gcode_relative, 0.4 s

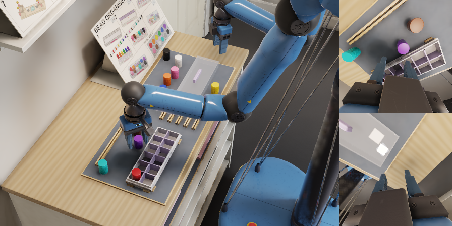R 404 -216 81, 0 0 -100, 70 -71 0, 46. L 491 368 82, 0 0 -100, -69 -73 0, 46. Base. Camera -40 1305 1344, 28 -63 -72, -92 -40 -1

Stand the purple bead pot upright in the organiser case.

T2 G91 G1 X13.0 Y-30.2 Z-3.7 A-0.1 B-0.2 C11.4 S46.0
